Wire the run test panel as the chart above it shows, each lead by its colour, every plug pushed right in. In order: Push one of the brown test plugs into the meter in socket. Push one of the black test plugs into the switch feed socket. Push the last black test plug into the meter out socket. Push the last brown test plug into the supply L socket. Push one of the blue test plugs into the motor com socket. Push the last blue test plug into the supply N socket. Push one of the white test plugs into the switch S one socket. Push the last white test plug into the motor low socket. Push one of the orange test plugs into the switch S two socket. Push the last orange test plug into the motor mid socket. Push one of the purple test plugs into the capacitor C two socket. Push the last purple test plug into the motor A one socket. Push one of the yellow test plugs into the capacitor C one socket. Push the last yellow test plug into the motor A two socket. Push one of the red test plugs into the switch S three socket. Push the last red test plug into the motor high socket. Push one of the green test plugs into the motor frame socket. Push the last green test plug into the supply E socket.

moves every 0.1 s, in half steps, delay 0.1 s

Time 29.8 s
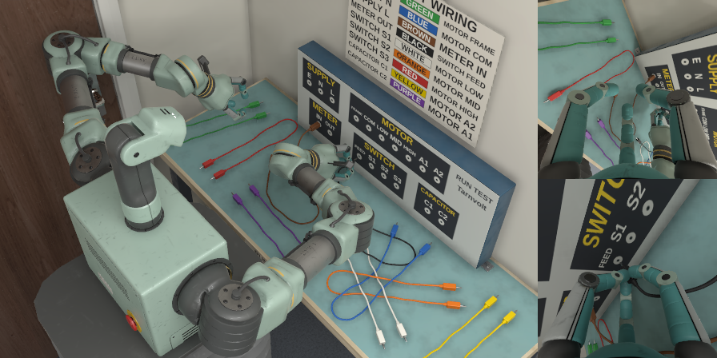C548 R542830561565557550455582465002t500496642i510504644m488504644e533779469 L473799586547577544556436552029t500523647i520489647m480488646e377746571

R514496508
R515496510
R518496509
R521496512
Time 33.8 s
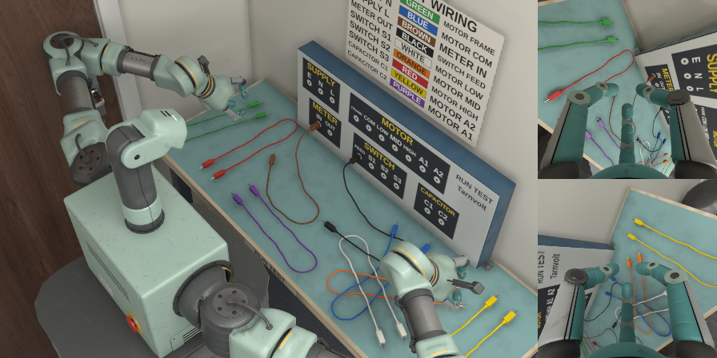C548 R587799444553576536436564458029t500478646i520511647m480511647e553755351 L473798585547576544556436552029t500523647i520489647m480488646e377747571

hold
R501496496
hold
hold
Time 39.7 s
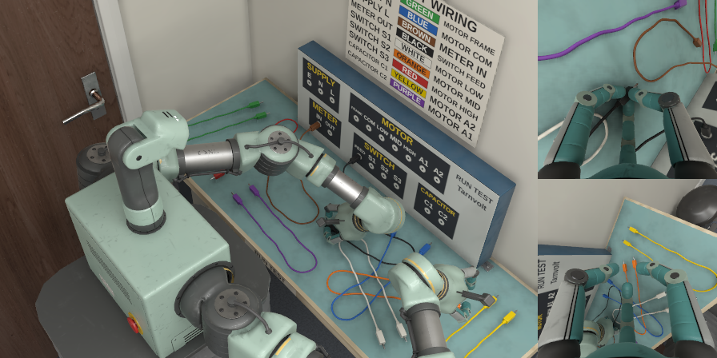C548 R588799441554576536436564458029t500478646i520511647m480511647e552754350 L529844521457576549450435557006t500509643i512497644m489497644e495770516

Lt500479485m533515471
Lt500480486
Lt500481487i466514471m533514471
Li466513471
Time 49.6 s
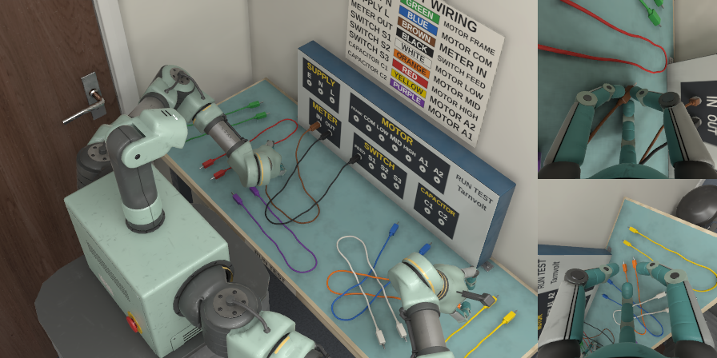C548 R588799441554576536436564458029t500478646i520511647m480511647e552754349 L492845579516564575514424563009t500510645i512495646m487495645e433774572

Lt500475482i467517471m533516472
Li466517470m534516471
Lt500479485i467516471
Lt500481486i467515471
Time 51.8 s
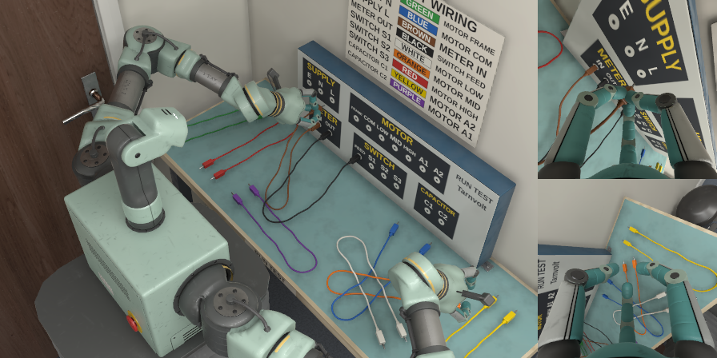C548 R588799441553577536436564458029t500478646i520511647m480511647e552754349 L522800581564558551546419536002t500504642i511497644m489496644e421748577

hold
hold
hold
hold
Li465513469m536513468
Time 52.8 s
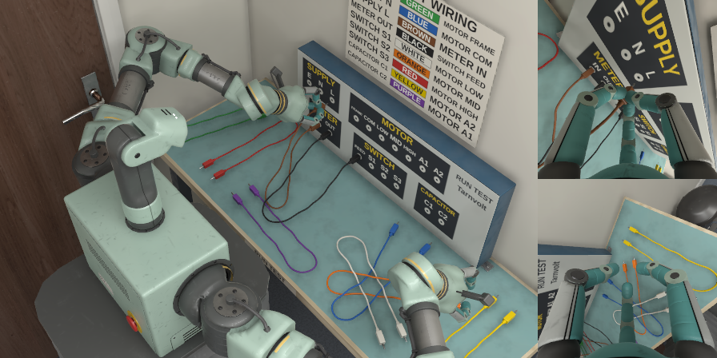C548 R588799441554576536436564458029t500478646i520511647m480511647e552754349 L523800583564557551545418535002t500504642i511496644m489496644e422749577

L513498513
L511498511t500486491i464513468m537513467
L513496513
L513496513
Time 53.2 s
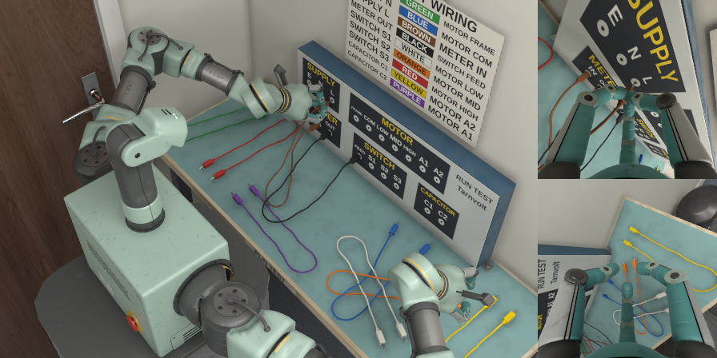C548 R588799441554577536436564458029t500478646i520511647m480511647e552754349 L526800585565557551545418535002t500504642i511496644m489496644e423749577

L516498512
L519498515
L519498515
L518498516t500487492i464513469m536513469
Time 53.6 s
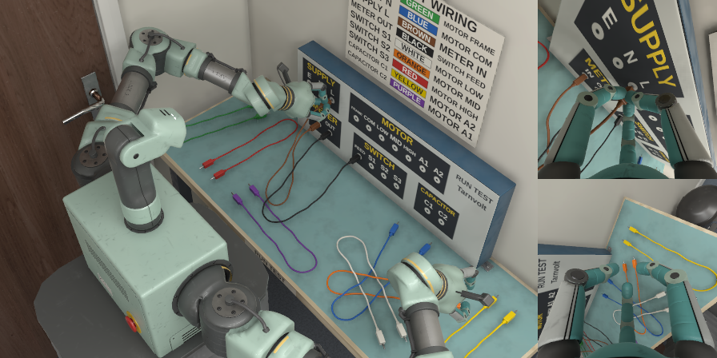C548 R588798441554576536436565458029t500478646i520511647m480511647e552754349 L527800586564557551545418535002t500504641i511496644m489496644e425749576

L516498515
hold
Lt500482486i468517471m532517472
hold
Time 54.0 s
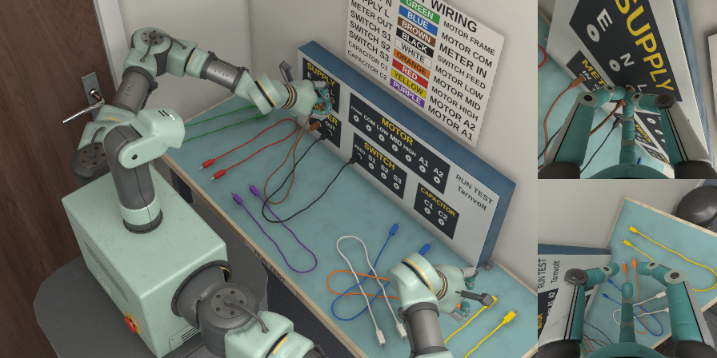C548 R587798441554576536436565458029t500478646i520511647m480511647e552754350 L529800587564557551545418535002t500503641i511495644m489495644e425749576

hold
L508500509m533517472
R494504518500498500500 L503500505t500491494i482509488m519509488
R482518545501494498500 L497500500t500500501i499500500m501500500
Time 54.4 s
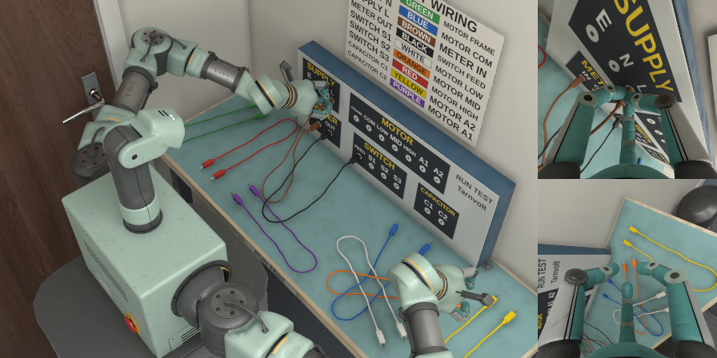C548 R588798441554576536436564458029t500478646i520511647m480511647e553754350 L529800587564557551545418535001t500502640i511496644m489496644e426749576

R467532581501488496500 L491500495t500502500i501499500m499499500
R451540614503482492500 L489500494t500503500i502499500m498499500
R439540635506476492500 L474492485t500504500i502498500m498498500
R430538646507470491500 L452474470t500511503i505495501m494495501
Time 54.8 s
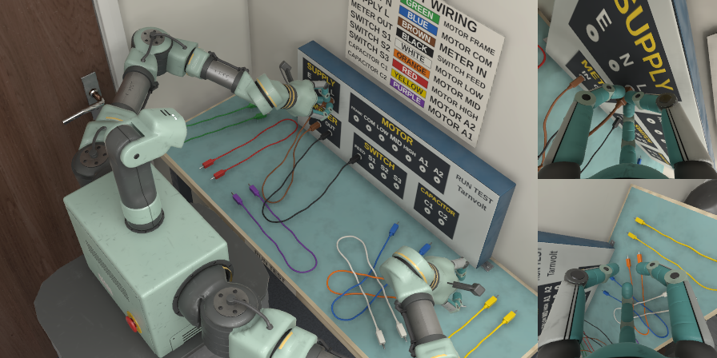C548 R583804453553575540440566455029t500478646i520511647m480511647e560757362 L528800587565557551545418535007t500506641i514495644m486495644e424749577

R428536649507466491500 L419458461495496503500t500515504i506494501m493494501
R427538651510466490500 L382454463490494510500t500513504i505496501m495495501
R429546651510466490500 L352468477486492517500i503497501m498498501
R433556649512466492500 L336490498481492524500t500503501m500499501
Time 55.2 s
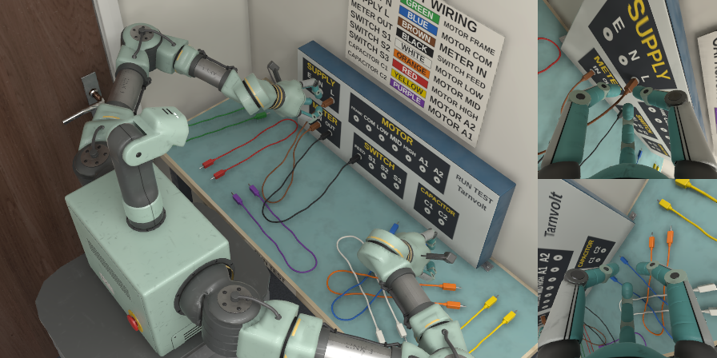C548 R573810477548571552452571448029t500478646i520511647m480511647e566765383 L516795582562560551546420538027t500520645i519490645m480489646e412744577

R442572641511468493500 L331510514480490525500t500502501
R452592628509472495500 L331522524479490524500
R465604602507478495500 L342522523482492519500
R480604571505486497500 L362516516486494514500
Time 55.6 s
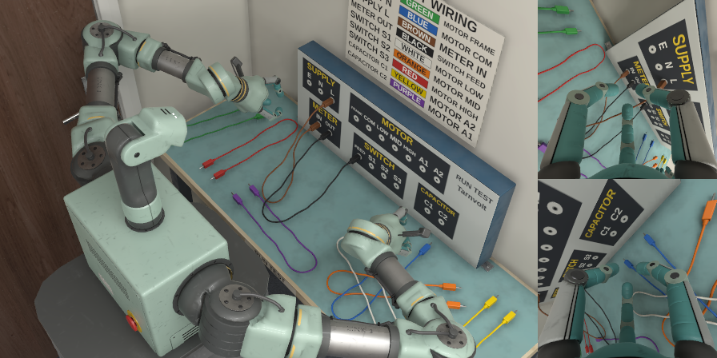C548 R564822500541566563464575445029t500478646i520511647m480511647e565777400 L489797584552572547553430548029t500523646i520489646m480489646e389745575

R491584541 L397508508
R499554517 L438502502
R501526506
hold
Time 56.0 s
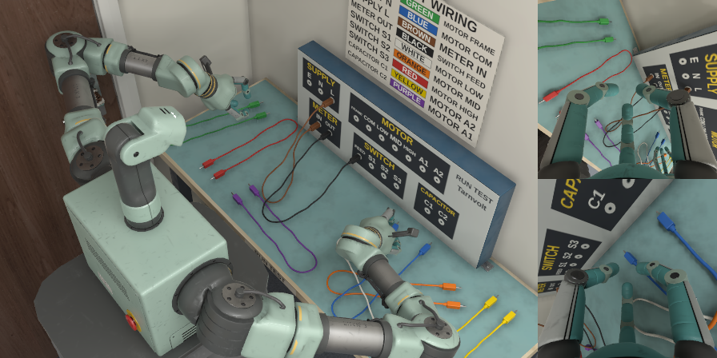C548 R562834508539565566467576444029t500478646i520511647m480511647e563785404 L473799586547576544555435552029t500523647i520489646m480489646e376747571

hold
hold
hold
hold
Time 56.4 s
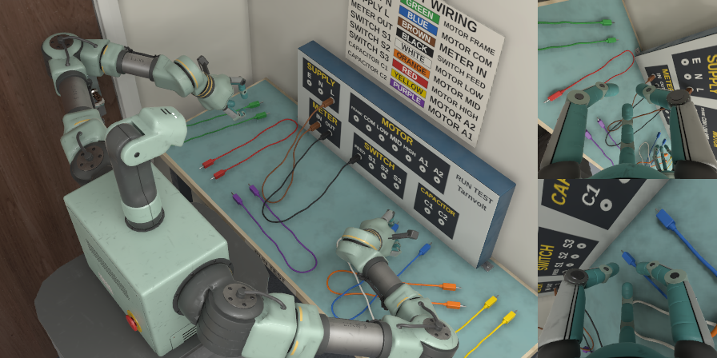C548 R562835508539564566467576444029t500478646i520511647m480511647e563785404 L473799586547576544556435552029t500523647i520489646m480489646e376747571

hold
hold
hold
R502498497 L502496497
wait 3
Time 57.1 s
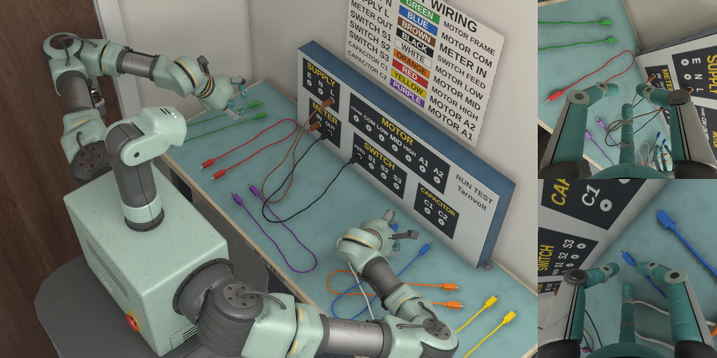C548 R562835508539565566467576445029t500478646i520511647m480511647e563785404 L473799586547576544556435552029t500523647i520489646m480489646e376747571

R510504513
R520512529
R528522542
R528530545
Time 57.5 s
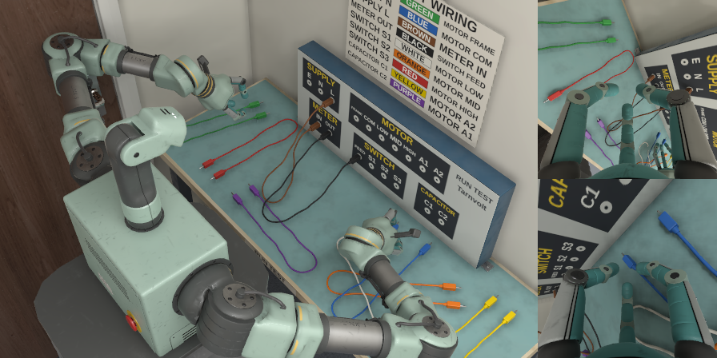C548 R565837511539565566467576444029t500478646i520511647m480511647e562785407 L473798586547576544556435552029t500523647i520489646m480489646e376747571

R523534536
R514536524
R507528511
Rt500503501i496498500m504498500
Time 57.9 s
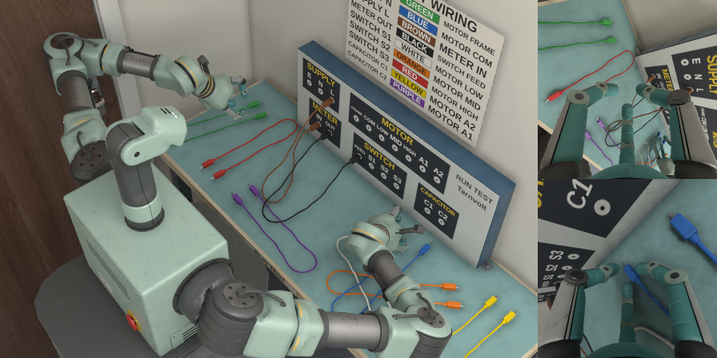C548 R568843517539565566467576444029t500478646i520511647m480511647e561788411 L473799586547576544556436552029t500523647i520489646m480489646e376747571

R500506500t500504501i495497500m505497500
R500504497t500505500i495498500m505498500
R501504498t500506500i495498500m505498500
Rt500502499i498500499m502500499
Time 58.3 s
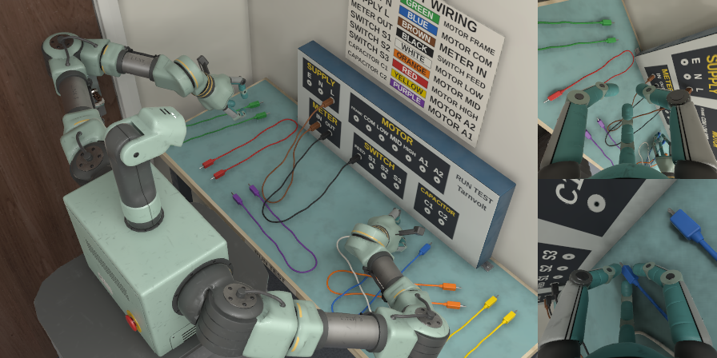C548 R568844517539564566467576445017t500483647i515507647m485507647e561788412 L473798586547576544556435552029t500523647i520489646m480489646e376747571

Rt500509496i488495494m512495494
R500500497t500519490i477488485m523488485
Rt500521488i474486482m526486482
Rt500523484i466483470m535483470
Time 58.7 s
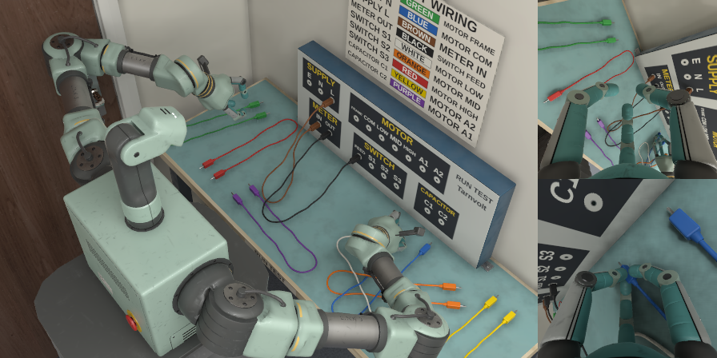C548 R568844517539565566467576444004t500494642i511503644m488503644e561789412 L473799586547576544556436552029t500523647i520489646m480489646e376747571

Ri465484470m535484470
Rt500520486
hold
hold
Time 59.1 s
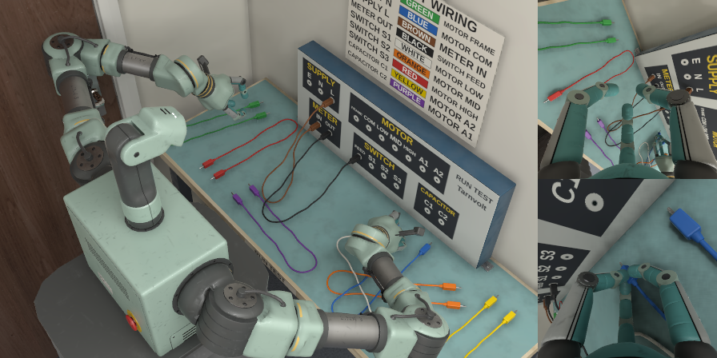C548 R568844517539564566467576445003t500495642i511503644m489503644e561789412 L473799586547576544556435552029t500523647i520489646m480489646e376747571

R495474496t500519487m535485470
R488448496
R470410502501506498500
R447386512504512498500
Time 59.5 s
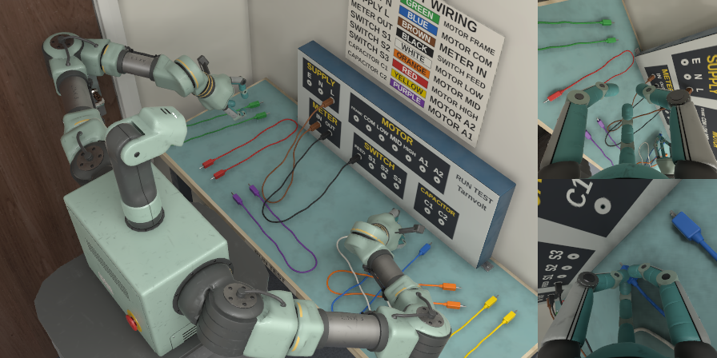C548 R567838517540564565467577445003t500495642i511503644m489503644e562786411 L473799586547576544556435552029t500523647i520489646m480489646e376747571

R425374527504520498500
R411372542505524497500t500518487i465486470m535486470
R403378558504530495500e474472640
R397384572505532494500e455472663 L500498497
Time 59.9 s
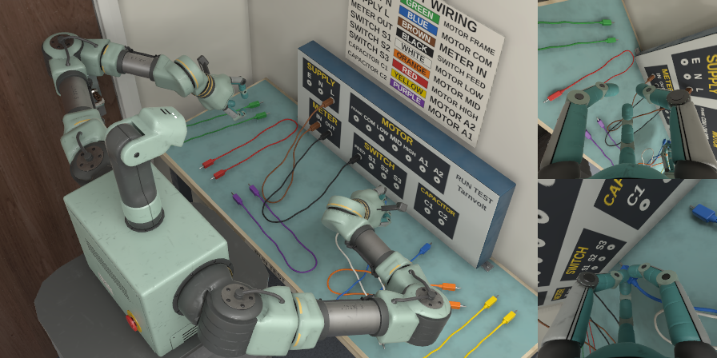C548 R555819522548562562462578451003t500495642i511503644m489503644e561781424 L473798586547576544556435552029t500523647i520489646m480489646e376747571

R399392589505534494500e435468678
R405400601505532494500
R427418618505528494500
R456436626504522495500i464486469m536486469
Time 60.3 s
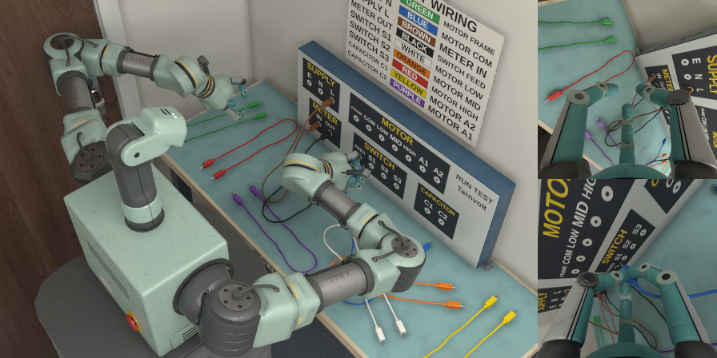C548 R540804537560559554457581460002t500495642i511503644m489503644e550776452 L473799586547576544556436552029t500523647i520489646m480489646e376748571

R495462613502516497500
R525482588
R532494553
R525498527503500500500t500517489i464487469
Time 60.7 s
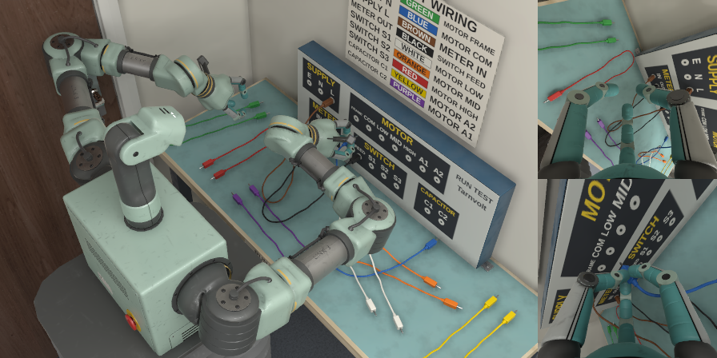C548 R541800554564558550455581464002t500495642i511503644m489503644e541771464 L473799586547576544556436552029t500523647i520489646m480489646e377747571

hold
hold
hold
Rt500516489i463486468m537486468
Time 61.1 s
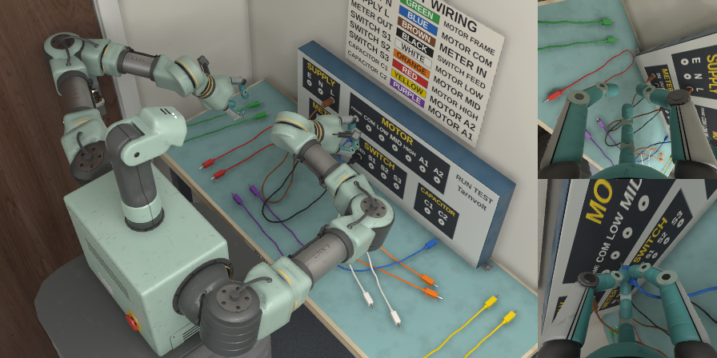C548 R543800555564558551455582464002t500495642i511503644m489503644e541771465 L473799585547576544556435552029t500523647i520489646m480489646e376747571

hold
hold
R509496502501502498500
R517496508502502497500
R520496511
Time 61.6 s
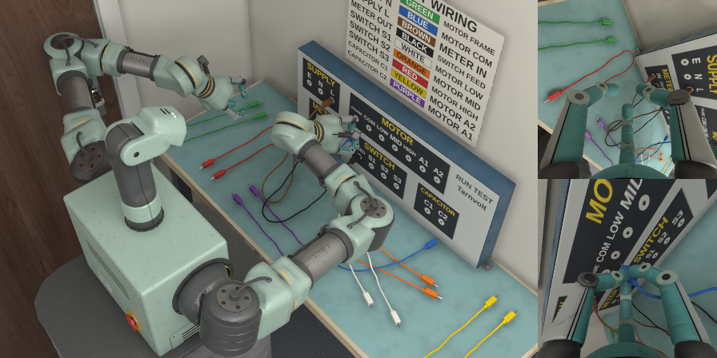C548 R543800556564557551455582465002t500495642i511503644m489503644e540771465 L473799586547576544556435552029t500523647i520489646m480489646e376748571

R518496512t500515490i463486467m537486467
R515496510
R515496510
R514496508
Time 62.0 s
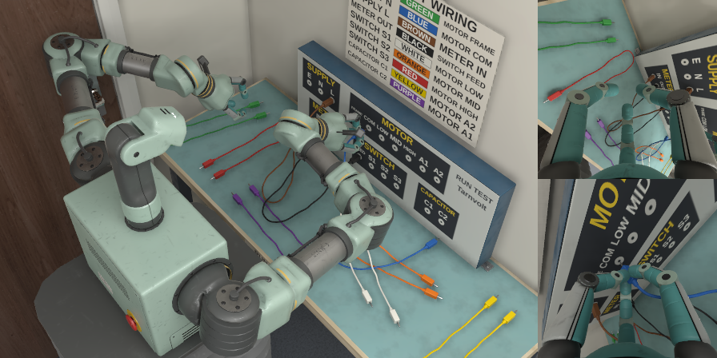C548 R546800558565556551456583465002t500495642i511503644m489503644e540770465 L473799586547576544556435552029t500523647i520489646m480489646e376748571

R515496510
R518496509t500514490i462487466m538486466
R520496511
R521498512t500514491i463487468m538487467
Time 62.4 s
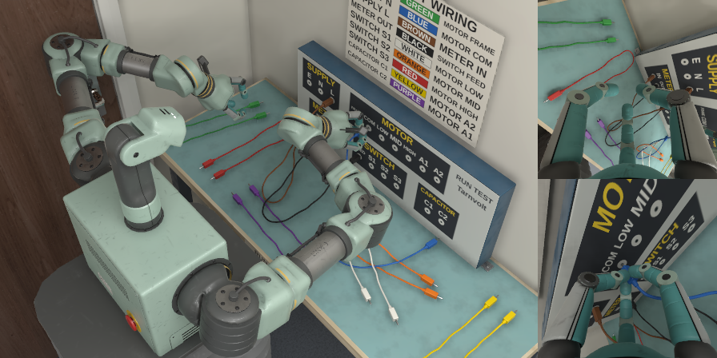C548 R548800560565557551456582465002t500496642i511504644m489503644e540770466 L473798585547576544556435552029t500523647i520489646m480489646e376747571

R521496512m537487468
hold
R519498508t500512492i463486468m537487468
Rt500517486i466482470m533483470
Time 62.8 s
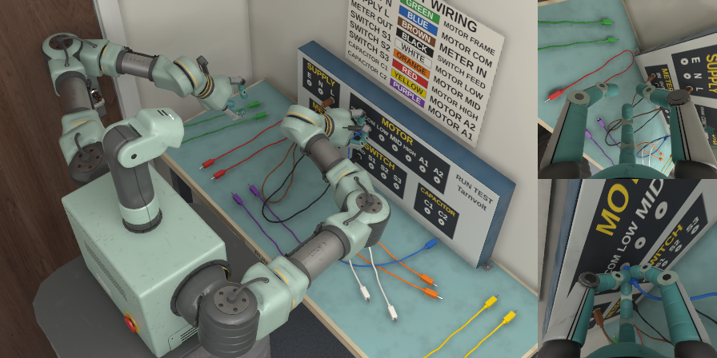C548 R550800561565557551455582465002t500497641i511505644m489504644e539769466 L473798585547576544556435552029t500523647i520489646m480489646e377747571

hold
hold
R504498498501502498500t500508495i481491488m519491488
R496498492t500499501i499501500m500501500
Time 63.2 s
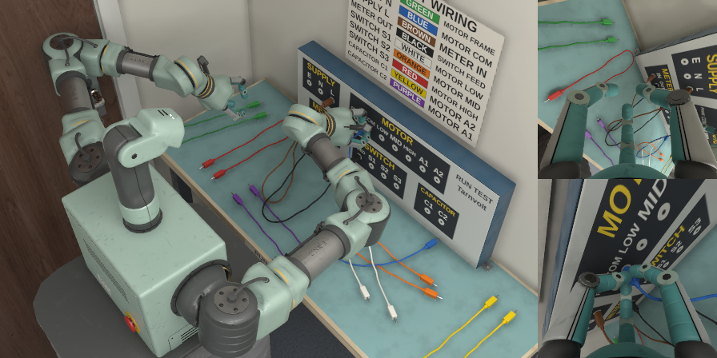C548 R550800561565557551456582465001t500498640i511504644m489503644e539769466 L473798585547576544556435552029t500523647i520489646m480489646e377747572

R493500489t500497501i501502500m499502500
R488496483t500496501i501502500m498502500
R476482463t500495501i502502500m498502500
R464466436t500489503i505505501m494505501
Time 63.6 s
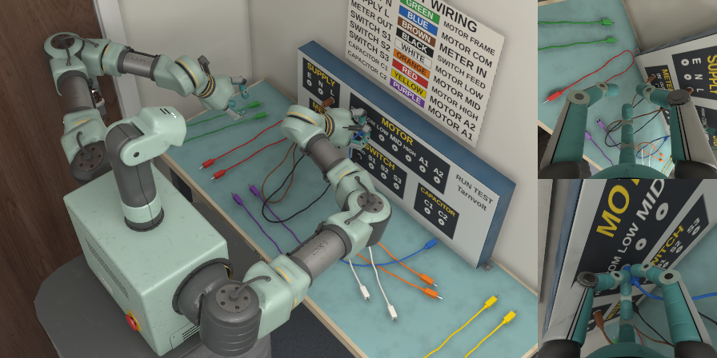C548 R549800560566556550456583466007t500495641i514506645m486505645e540770466 L473799586547577544556436552029t500523647i520489646m480489646e377748572

R472456396499500502500t500487504i506505501m493506501
R492460361498502503500t500488503m495505501
R523472339495502506500t500492503
R543484330494504508500i501501501m500501501
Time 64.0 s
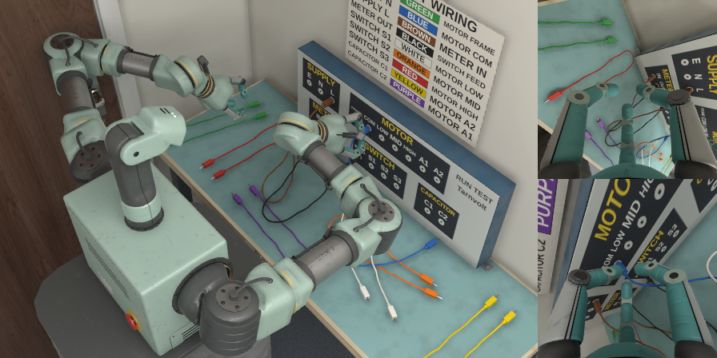C548 R545794545565557550455582465026t500481645i519510646m480511646e549770455 L473799586547576544555435552029t500523647i520489646m480489646e376747571

R560494328493504509500t500497501
R564500329491504511500
R568504330490504513500
R570506331490506513500
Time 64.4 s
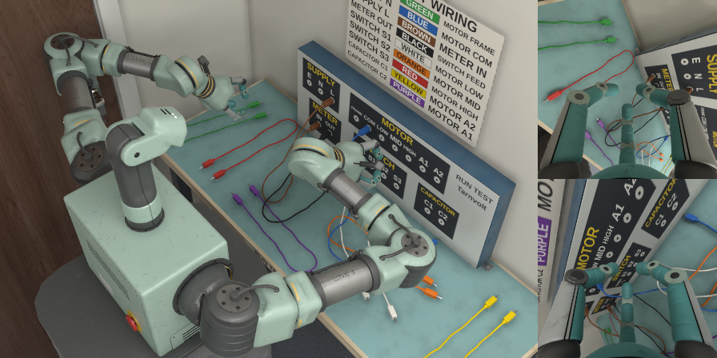C548 R554794519563562547450579463030t500477646i520511647m480512647e561769433 L473799586547576544556435552029t500523647i520489646m480489646e376748571

R574508332490506513500
R576510333490506513500
R576510333490504513500
R575508335490504513500
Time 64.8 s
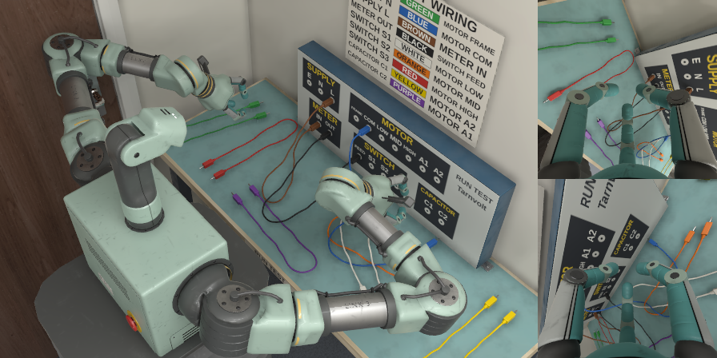C548 R566795493560568542444573461030t500477646i520511647m480511647e567768405 L473799586547576544556435552029t500523647i520489646m480489646e376748571

R575508335490504513500
R572508335491504511500
R570508334493504509500
R568504337494504508500
